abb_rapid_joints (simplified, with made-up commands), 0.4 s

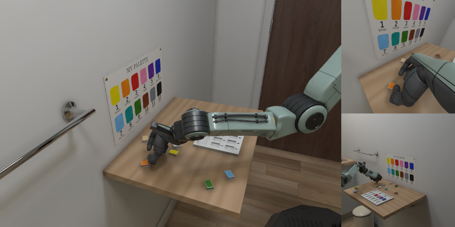R joints -26 30 69 -42 -77 109, 770 183 836, 49 17 -86, 33 -94 0, 20, tips 22 29 128, 23 83 131, 8 52 90, -14 48 80. Torso joints 620. Base. Camera 531 823 1375, 21 -85 -48, -98 -22 -3
MoveAbsJ [-26.0,30.3,69.4,-41.6,-77.3,108.6], v10, fine, tool0;
g_MoveTo 20.0;
Set_thumb [22.4,28.8,128.5];
Set_index [23.0,83.4,130.9];
Set_middle [8.2,52.4,89.5];
Set_ring [-13.7,48.4,79.6];
Set_torso [620.2];
Set_base [0.0,0.0,0.0];

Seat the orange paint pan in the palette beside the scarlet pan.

MoveAbsJ [-26.0,32.0,64.4,-41.5,-73.2,109.6], v60, fine, tool0;
g_MoveTo 20.2;
Set_index [23.0,83.4,130.8];
Set_middle [8.2,52.5,89.6];
Set_ring [-13.7,49.2,79.0];
Set_base [0.1,0.0,0.0];
